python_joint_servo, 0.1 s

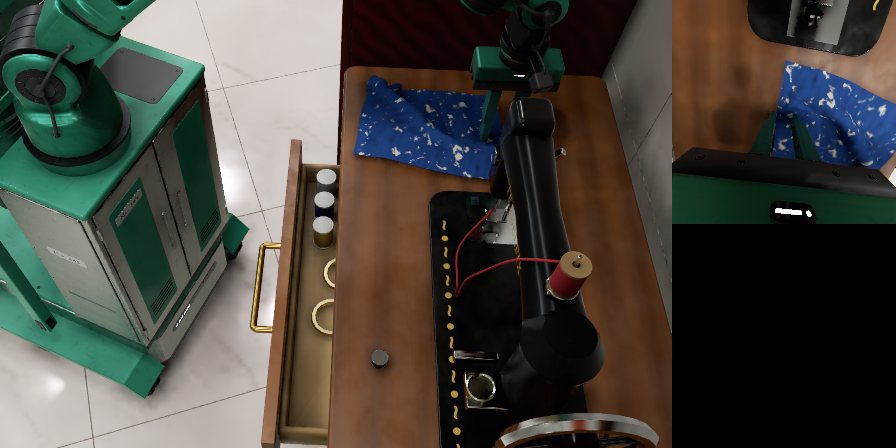R joints -26 42 -10 76 -13 61 98, 925 201 842, 1 0 -100, -93 -38 0, 28. Camera 968 -622 1697, -21 52 -83, 92 40 2
arm.servo_j([-0.449, 0.740, -0.171, 1.320, -0.221, 1.060, 1.702])
arm.gripper.move(0.028)

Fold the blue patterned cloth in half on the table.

arm.servo_j([-0.451, 0.737, -0.172, 1.335, -0.219, 1.051, 1.701])
arm.gripper.move(0.018)
